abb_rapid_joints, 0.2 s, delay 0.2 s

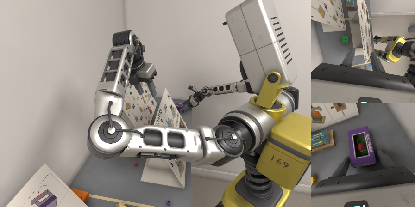R joints 72 48 -98 65 -62 24 140, 627 -282 20, 58 41 -70, 57 -82 0, 82. L joints 119 64 -81 103 -52 101 -16, 368 231 398, 2 -41 -91, -93 -35 13, 46. Torso joints 458. Base. Camera -128 605 710, 66 -56 -50, -63 -77 3
T_ROB_R: MoveAbsJ [71.6,47.9,-98.4,64.8,-62.1,23.7,140.5], vmax, fine, tool0;
T_ROB_R: g_MoveTo 82.2;
T_ROB_L: MoveAbsJ [118.7,63.6,-80.8,102.6,-51.8,101.1,-15.8], vmax, fine, tool0;
T_ROB_L: g_MoveTo 46.0;
Set_torso [458.1];
Set_base [0.0,0.0,0.0];

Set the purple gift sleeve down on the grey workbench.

T_ROB_R: MoveAbsJ [72.3,48.7,-98.8,65.9,-62.5,23.7,141.2], vmax, fine, tool0;
Set_base [-0.2,-0.1,0.0];
